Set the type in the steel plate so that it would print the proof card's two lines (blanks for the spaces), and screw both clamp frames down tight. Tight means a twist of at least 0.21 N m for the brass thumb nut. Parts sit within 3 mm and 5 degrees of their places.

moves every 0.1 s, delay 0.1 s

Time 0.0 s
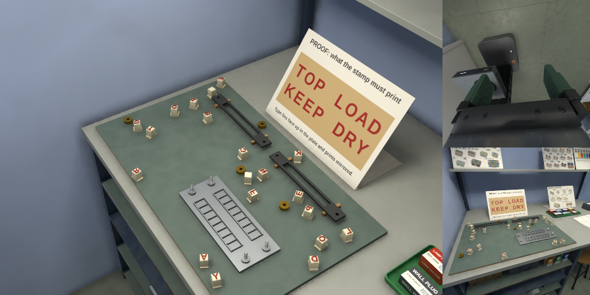C543 R427710311500600499560499420094e343658325

hold
R500498500
R500492500e500492500
R500484500e500483500
R500478500e500479500
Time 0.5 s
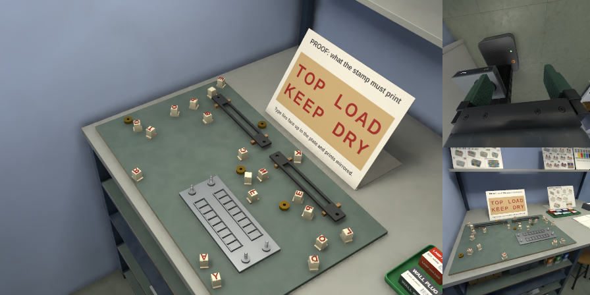C543 R427706311500600499560499420094e342654325

R500475500e500479500
R500475500e500479500
R500478500e500479500
R500481500e500479500
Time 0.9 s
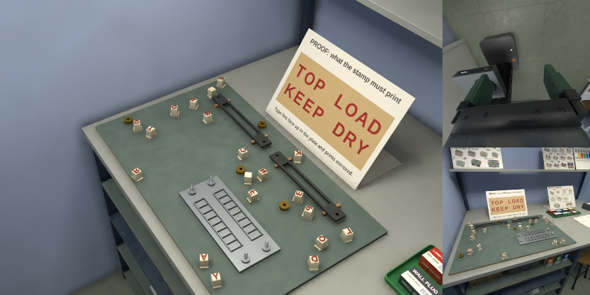C543 R427696311500600499560499420094e342645325

R500480500e500479500
R500479500e500479500
R500480500e500479500
R500484500e500479500
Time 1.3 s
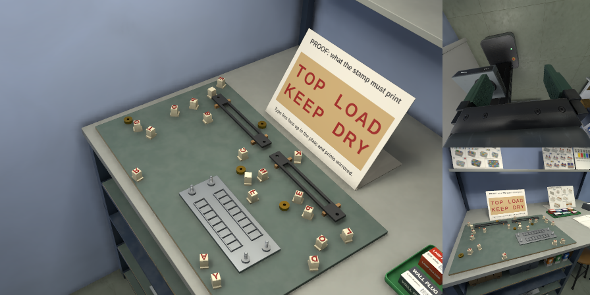C543 R427687311500600499560499420094e342635325

R500490500e500484500
hold
hold
hold
